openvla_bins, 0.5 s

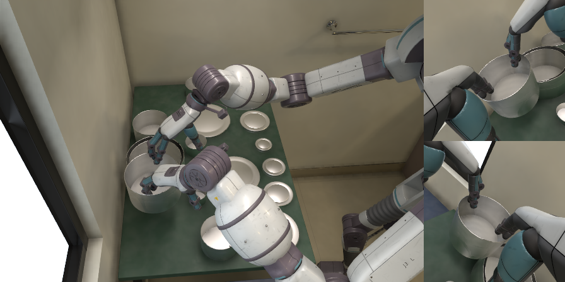R -106 35 1207, -1 71 70, -93 25 -27, 119, tips 21 -14 152, 30 130 154, 6 130 154. L -108 159 1091, 0 65 76, 92 29 -25, 119, tips 21 14 152, 30 -130 154, 6 -130 154. Base. Camera 1141, 0 -69 -72

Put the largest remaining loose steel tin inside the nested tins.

128 128 128 128 128 128 255 128 128 128 128 128 128 128 127 128 127 128 128 128 128 128 255 128 128 128 128 128 128 128 128 128 139 71 128
